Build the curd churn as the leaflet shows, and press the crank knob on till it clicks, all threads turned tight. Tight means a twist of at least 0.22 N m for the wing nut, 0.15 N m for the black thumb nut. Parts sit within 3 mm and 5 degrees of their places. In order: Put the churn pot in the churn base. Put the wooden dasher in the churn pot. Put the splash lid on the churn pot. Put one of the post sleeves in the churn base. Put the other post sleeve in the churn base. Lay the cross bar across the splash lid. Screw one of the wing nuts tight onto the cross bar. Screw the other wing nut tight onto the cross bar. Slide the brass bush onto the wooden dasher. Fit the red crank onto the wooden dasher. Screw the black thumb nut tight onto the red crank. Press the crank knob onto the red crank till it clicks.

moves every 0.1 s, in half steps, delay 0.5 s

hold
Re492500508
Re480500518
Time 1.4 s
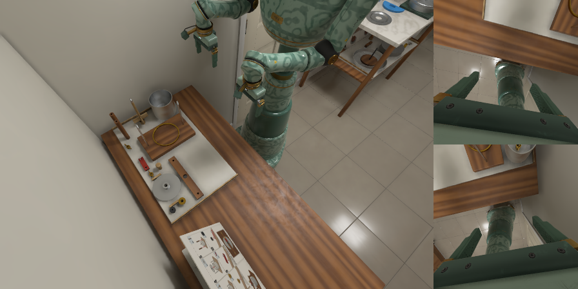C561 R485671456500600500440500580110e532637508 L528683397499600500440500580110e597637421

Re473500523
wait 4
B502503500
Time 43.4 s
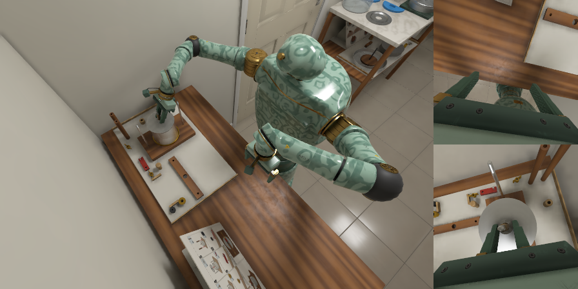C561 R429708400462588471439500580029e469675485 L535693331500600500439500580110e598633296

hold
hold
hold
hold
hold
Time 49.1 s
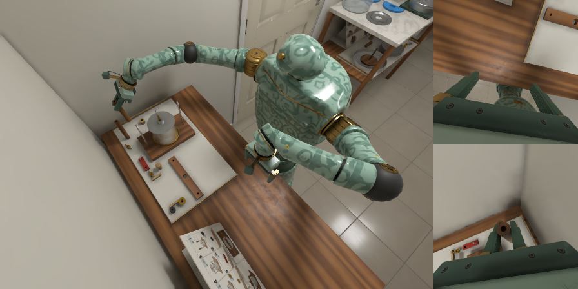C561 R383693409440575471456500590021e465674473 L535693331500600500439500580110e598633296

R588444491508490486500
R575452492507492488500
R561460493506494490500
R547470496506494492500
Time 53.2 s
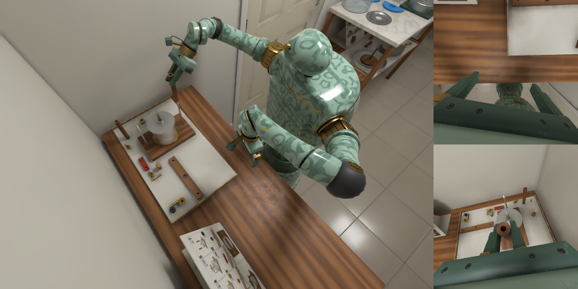C561 R448665415442568456439500580021e494663501 L525693348500600500462500592110e577633297

R500502500
R500506500
R501510498
R503510499
R502510501
R502510501
R502510501
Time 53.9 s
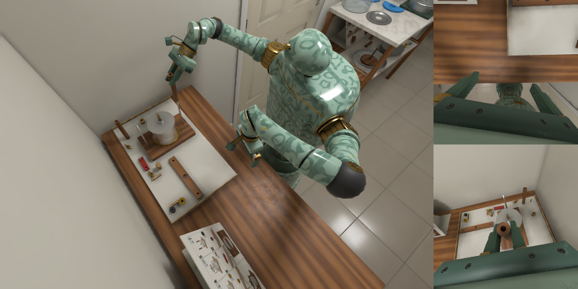C561 R448665415442569456439500580021e494663501 L525693348500600500462500592110e577633297

R502506501
hold
hold
hold
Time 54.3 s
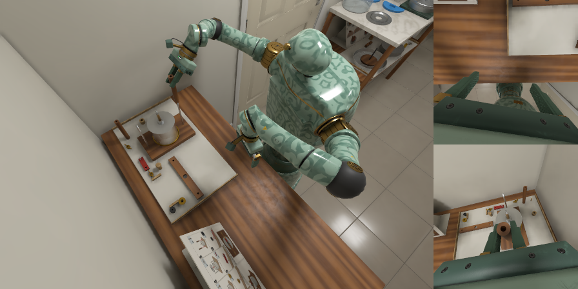C561 R448667415442568456439500580021e494664501 L525693348500600500462500592110e577633297

R502518501
R502540501
R500554500
R500560500
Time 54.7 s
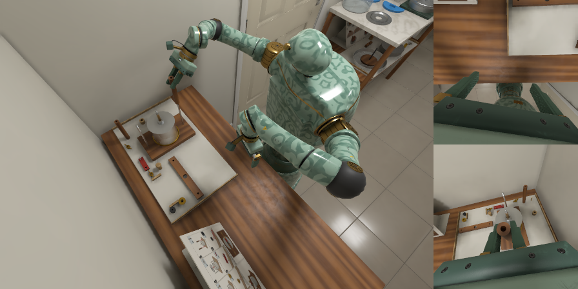C561 R448669415442568456439500580021e494665502 L525693348500600500462500592110e577633297

R502568501
R502572501
R502572501
R502570501
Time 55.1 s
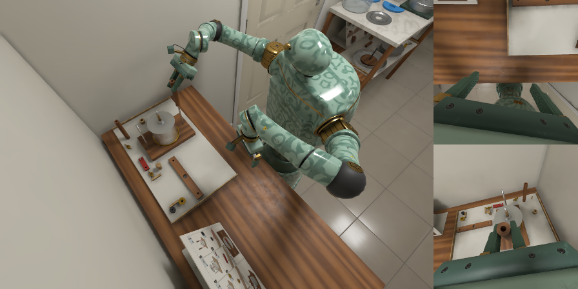C561 R448675415442568456439500580021e494667503 L525693348500600500462500592110e577633297

R502562501
R502558501
R502550501
R502542501
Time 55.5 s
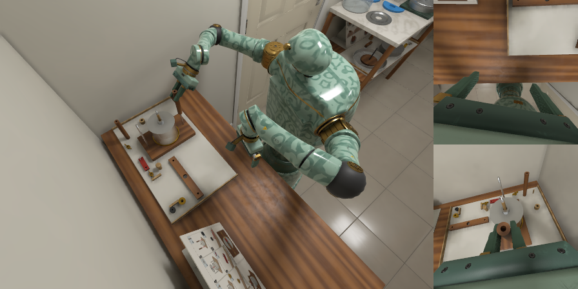C561 R448691415442568456440500580021e495674506 L525693348500600500462500592110e577633297

R502534501
R502528501
R502520501
R502512501
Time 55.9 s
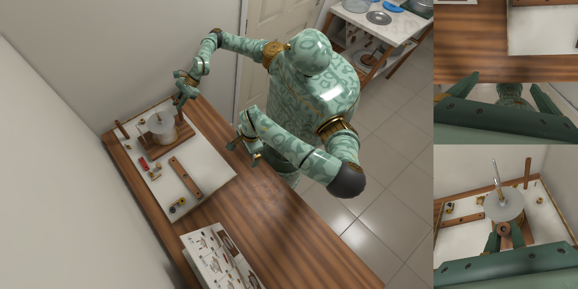C561 R448703415442568456439500580021e497681507 L525693348500600500462500592110e577633297

R502504501
hold
hold
R502500501500500500513
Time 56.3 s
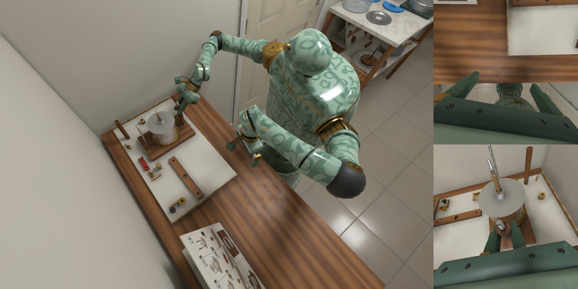C561 R448712415442569456439500580021e497685508 L525693348500600500462500592110e577633297

hold
hold
hold
hold
hold
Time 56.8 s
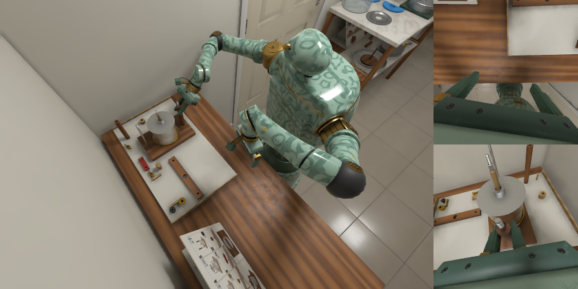C561 R448713415442568456439500580021e498685508 L525693348500600500462500592110e577633297

R500472500
R502442501
R502420501
R502414501500500500505
R500418500
R500426500500500500505
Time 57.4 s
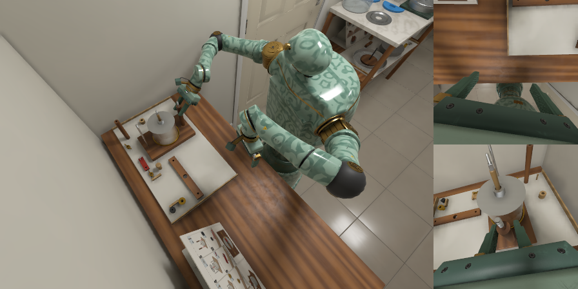C561 R448713415442569456439500580034e498685508 L525693348500600500462500592110e577633297

R502442501
R502456501
R500478500
hold
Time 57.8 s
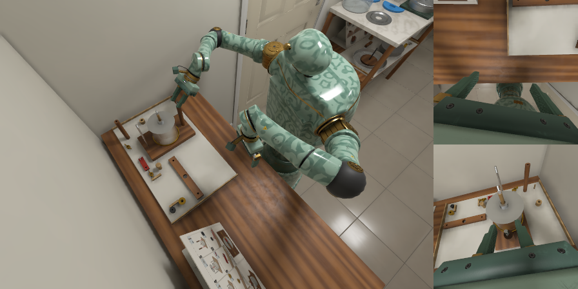C561 R448695415442568456439500580039e496679507 L525693348500600500462500592110e577633297

hold
hold
R502498501
B500498507
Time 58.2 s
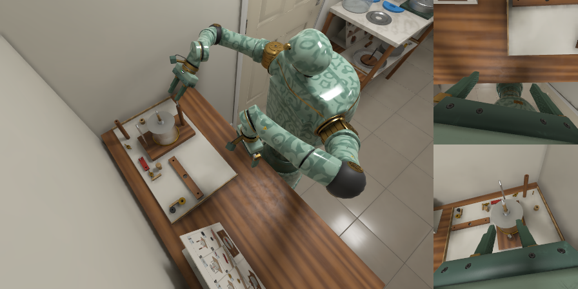C561 R448685415442569456439500580044e495673505 L525693348500600500462500592110e577633297

B500495520
B500493535
B500490547
B500487558
B500485566
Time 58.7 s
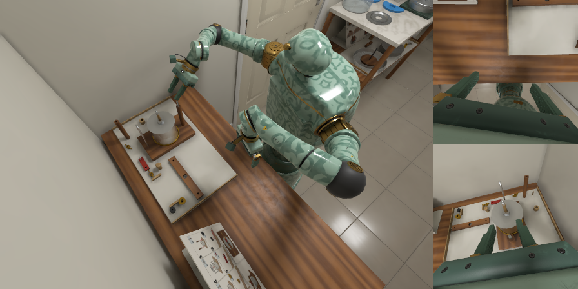C561 R448684415442568456439500579044e495673505 L525693348500600500462500592110e577633297

B500485569
B500484571
B500484569
B500486564
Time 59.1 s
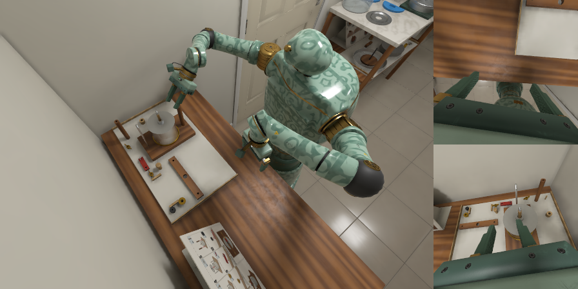C561 R448684399448568449430500572044e486673496 L533693342500600500451500587110e588633298

B500488556
B500490545
B500493533
B500496518
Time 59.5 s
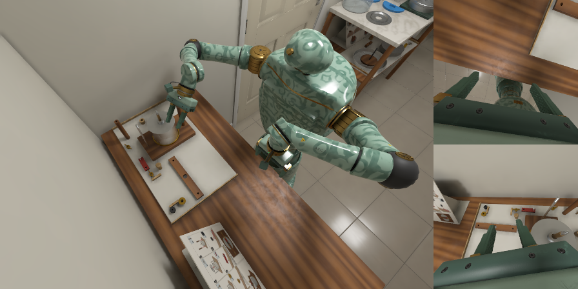C561 R452684373460569439417500555044e469673476 L548693335500600500433500575110e610633303

hold
hold
hold
hold
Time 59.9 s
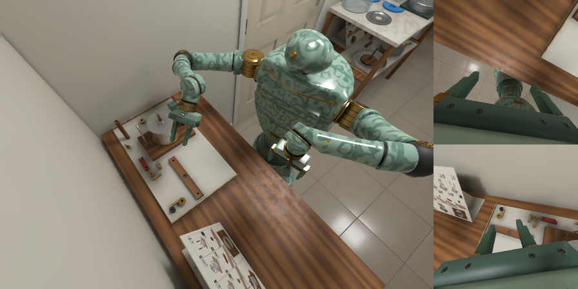C561 R460684354470569434409500541044e459673456 L559693331500600500422500563110e628633311

R475504509503508499500
R447508517503516499500
R429510520503520497500
R417512524506524496500
R403516529506528496500
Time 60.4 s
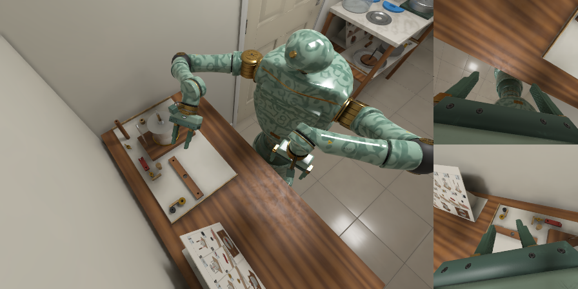C561 R461684351471568433408500539044e457673453 L561693331500600500421500562110e631633313

R393518534506532496500
R391516539506532496500
R391516544506532496500
R395518550506534496500
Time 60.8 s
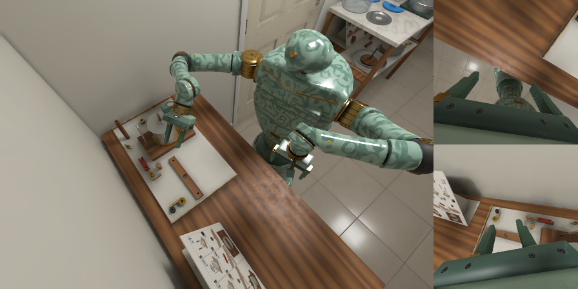C561 R450686354466570438412500548044e457673455 L561693331500600500421500562110e631633313

R398518557507536494500
R402516563505536493500
R406516569505536493500
R412518576505538493500
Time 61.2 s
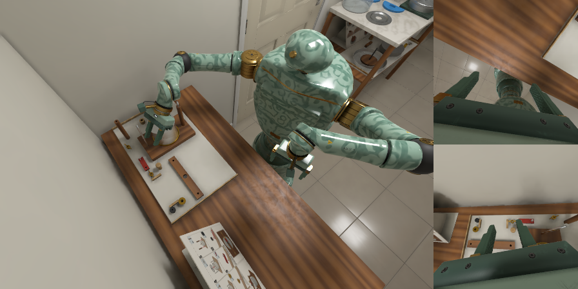C561 R427689361456575450426501567044e457674456 L561693331500600500421500562110e631633313

R416518578505538493500
R422518574503534493500e500490489
R432520565502530494500
R444524557502526496500
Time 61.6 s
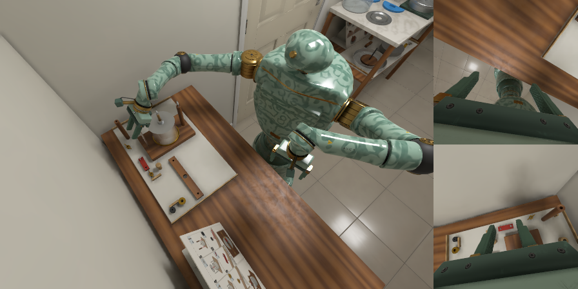C561 R407693372450579464443501582044e457675456 L561693331500600500421500562110e631633313

R456528543502518496500
R471528527501512498500
R486526512500508500500
R496516505
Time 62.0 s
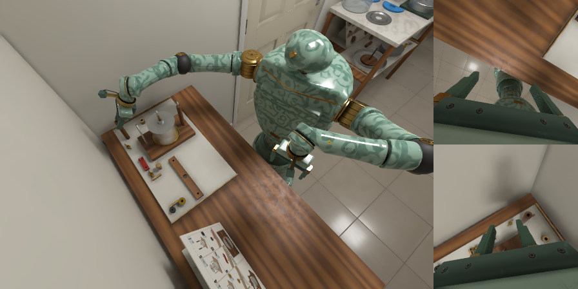C561 R385698390448583483470501595044e457674454 L561693331500600500421500562110e631633313

hold
hold
hold
hold
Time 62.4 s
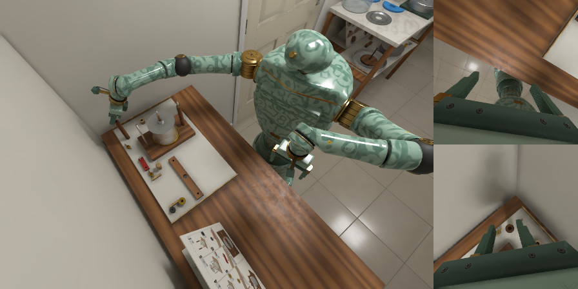C561 R375704400449585491485501599044e457674450 L561693331500600500421500562110e631633313

hold
R503498499
R503498497
hold
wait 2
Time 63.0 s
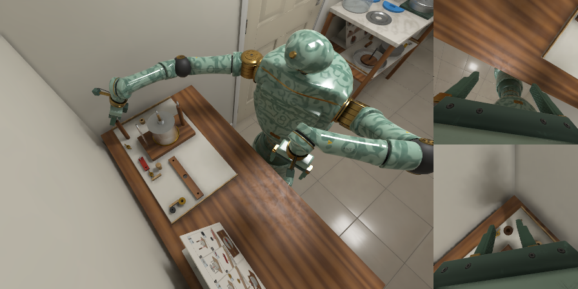C561 R375707400448585492486501599044e457675450 L561693331500600500421500562110e631633313

R499512502500502500500
R500528504
R500538504
R500540504
R502536501
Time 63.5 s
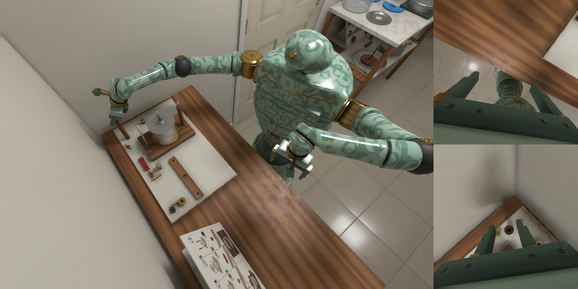C561 R375707400448585492486501599044e457675450 L561693331500600500421500562110e631633313

R500532500
R500524500
R502516501
R502508501
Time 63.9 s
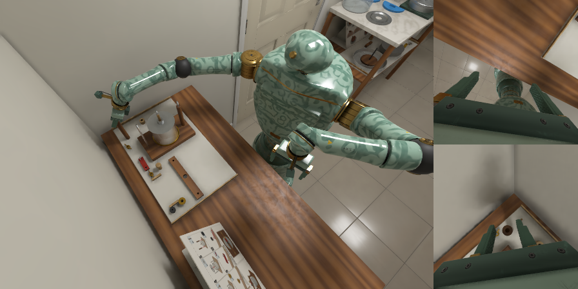C561 R375712400448585493487501599044e457677451 L561693331500600500421500562110e631633313

hold
hold
R502498501500500500460
R502498501500500500460
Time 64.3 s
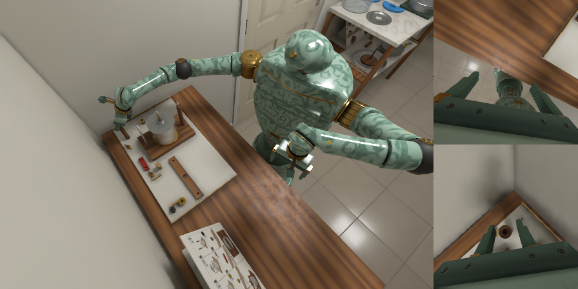C561 R374719400448585493487501599044e457680452 L561693331500600500421500562110e631633313

R500498500500500500464
hold
hold
hold
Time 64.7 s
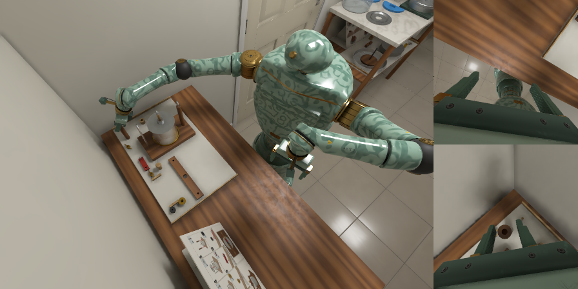C561 R375721400448585493487501599044e457681452 L561693331500600500421500562110e631633313

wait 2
R502474501
R503446499
R503424499500498500500
R505412498500494500500
R511404494500492500500e503456493
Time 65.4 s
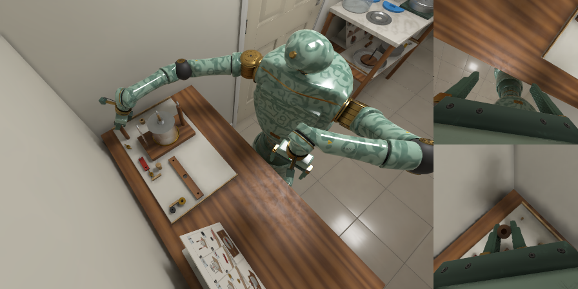C561 R375720400448585493487500599021e457681452 L561693331500600500421500562110e631633313

R522396489500490500500
R537394483500488500500
R549402475500486500500
R561410469500486500500
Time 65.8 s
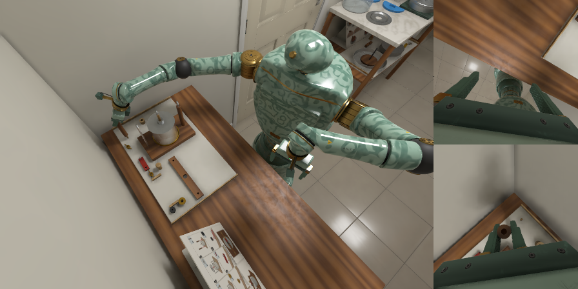C561 R375713400448585493487500599021e457677451 L561693331500600500421500562110e631633313

R571418464500488500500
R573430465501488498500
R570442466501488498500
R563458468501490498500
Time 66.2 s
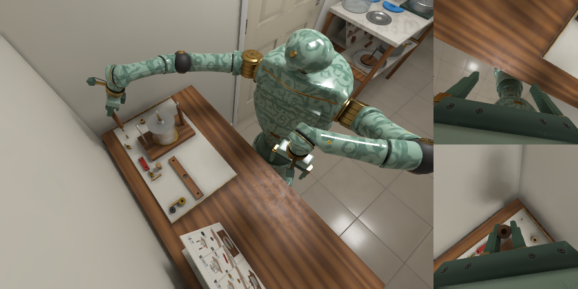C561 R380688398449585488479501598021e458668450 L561693331500600500421500562110e631633313

R553474472500492500500
R539496479500494500500
R524514488501496498500
R510514496
